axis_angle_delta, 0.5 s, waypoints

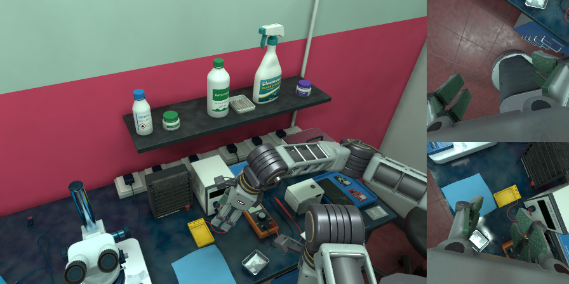R 681 -100 183, 41 2 -91, 8 -100 2, 62. L 446 85 233, 0 0 -100, 0 -100 0, 112. Camera 520 442 882, 27 -74 -62, -94 -34 1

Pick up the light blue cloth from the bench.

right position: 5.2 9.9 -11.9; rotation: -0.08 0.71 0.70 13.4; gripper: 5.9
left position: 0.0 0.1 0.0; rotation: -0.88 -0.47 -0.02 0.1
